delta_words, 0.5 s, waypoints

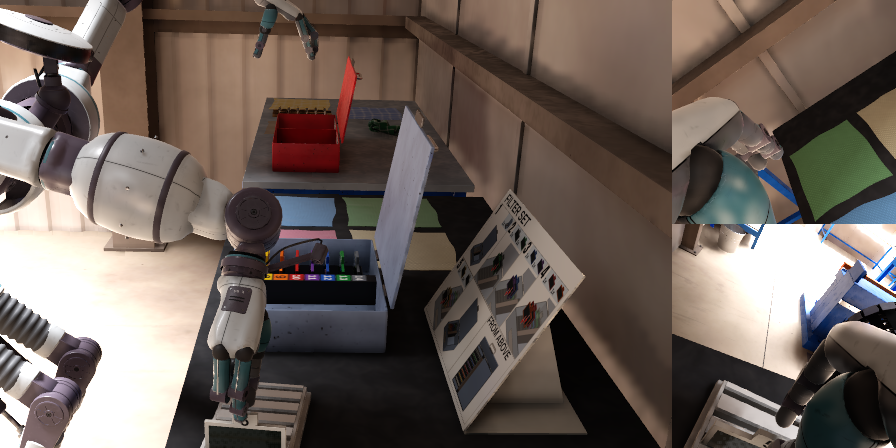R -110 582 894, 1 100 -4, -21 -4 -98, 5, tips 21 40 153, 24 76 155, 9 54 93. L -129 254 2050, 0 100 0, -100 0 -3, 119, tips 21 13 152, 30 -130 154, 6 -130 154. Base. Camera 1535, 1 34 94, 100 -3 0

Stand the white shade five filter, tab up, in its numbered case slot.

R down 15 tipaway 0t500500500i499500500m500500500 L right 0 B500500500
